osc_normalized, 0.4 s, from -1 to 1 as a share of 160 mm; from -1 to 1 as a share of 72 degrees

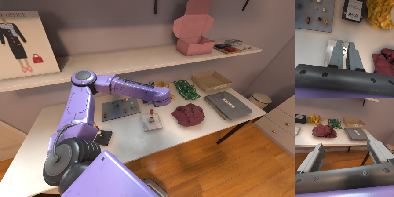R 317 -460 1159, 84 53 -12, 53 -76 38, 94. L 511 273 1073, 43 48 -77, 75 -66 0, 14. Head 34 45. Camera 118 46 1544, 59 40 -71, 56 -83 0

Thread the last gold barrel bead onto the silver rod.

[0.000, 0.000, 0.000, 0.000, 0.000, 0.000, -1.00, 0.001, 0.001, -0.255, 0.000, 0.000, 0.000, 0.99, 0.000, 0.000]
